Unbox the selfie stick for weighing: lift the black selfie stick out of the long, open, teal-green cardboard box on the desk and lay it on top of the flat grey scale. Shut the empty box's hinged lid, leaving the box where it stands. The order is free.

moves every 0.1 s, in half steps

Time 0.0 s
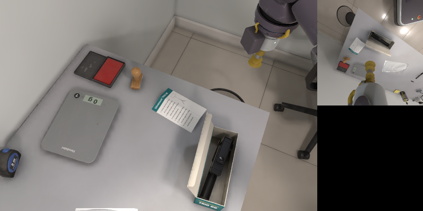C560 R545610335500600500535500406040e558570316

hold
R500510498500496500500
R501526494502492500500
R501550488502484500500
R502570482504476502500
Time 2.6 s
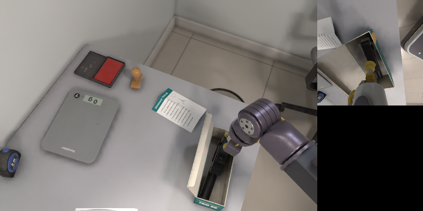C560 R547682322490599507586513451040e566633298

R496550501
R498532502
R498518502
R498512502
R498508500
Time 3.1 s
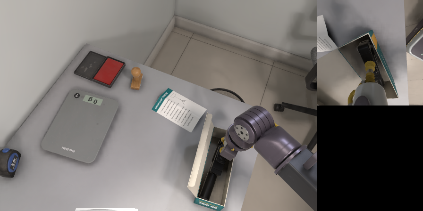C560 R546690322489599507586513451000e566640298

hold
hold
R500494500
R500480500
R500458500
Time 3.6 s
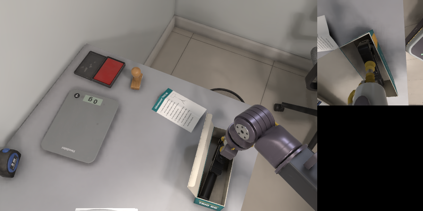C560 R546688322489599507586513451000e566639298

R500442500
R500430500
R500426500
R500438500
R500460500
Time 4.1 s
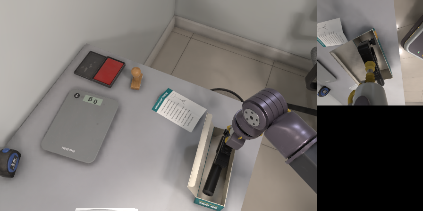C560 R546672322489599508586513451000e566625298

R500480500
hold
hold
hold
R500482500
R500460500
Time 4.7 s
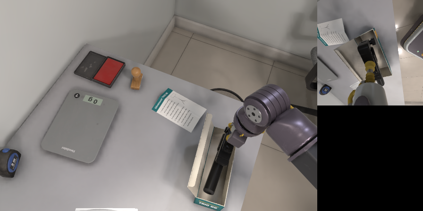C560 R546668322489599507586513451000e566622298

R498430502
R494412503
R475414509
R454432514
R428466525
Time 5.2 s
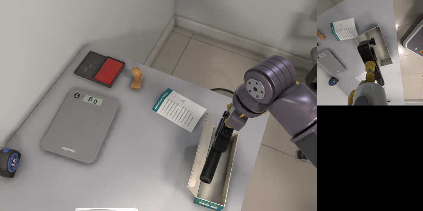C560 R540649324489599508586513451000e561606300

R409494533
R399516538
R394524539
R397528537
R399528536
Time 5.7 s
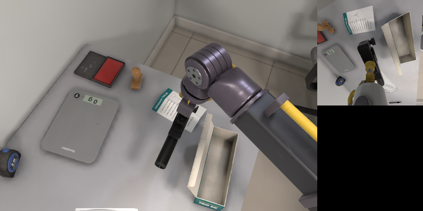C560 R516653333489599507586513450000e538608310

R397528535
R397526537
R395528537
R399526538
R397526535
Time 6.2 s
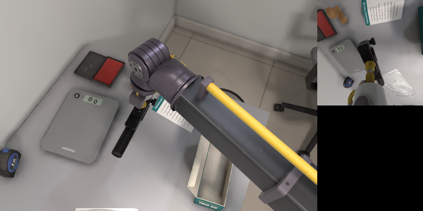C560 R487661343489599507586513450000e512615321

R397528537
R397530537
R399532536
R401534536
R405540534
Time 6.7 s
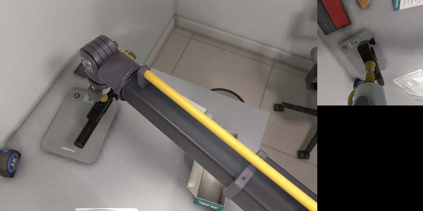C560 R461670353489599507586513451000e487622331

R411550531
R424556527
R453552518
R479544507
R494532501
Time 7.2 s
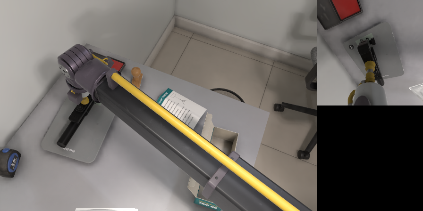C560 R448683357489599507586513451000e472634337

R498522500
R500512500
R502504500
hold
hold
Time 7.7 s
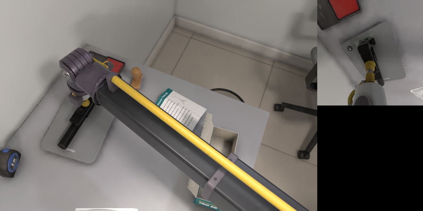C560 R447685358489599507586513451000e472637337

hold
R500502498
R500506500500500500530
hold
hold
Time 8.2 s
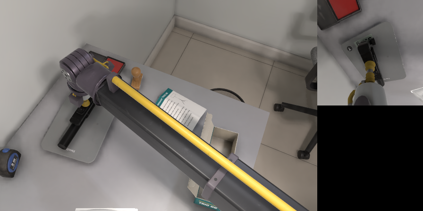C560 R448686357489599507586513450000e472637337

hold
hold
hold
hold
hold
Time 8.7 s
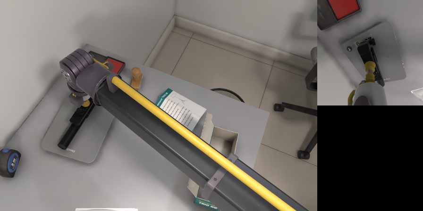C560 R448686358489599507586513451040e472637337

R504484497
R515466490498500498500
R543454475499500496500
R569458462499500496500
R589468451497500496500
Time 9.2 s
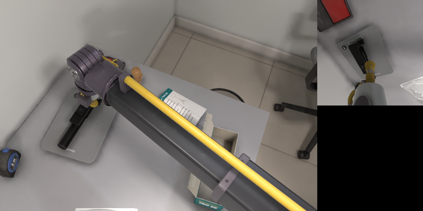C560 R458678352491599506586511450040e478630333

R599476446497500496500
R602484444497500496500
R602486442497500496500
R600486442497500496500
R600486444497500496500
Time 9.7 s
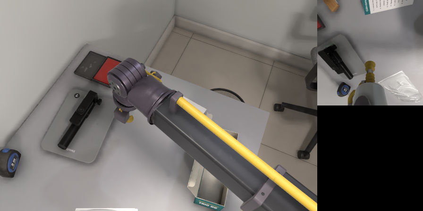C560 R481674339495600504586506450040e502626320

R601484446497500494500
R601484446497500494500
R595486447497498496500
R589488449497500496500
R567490462
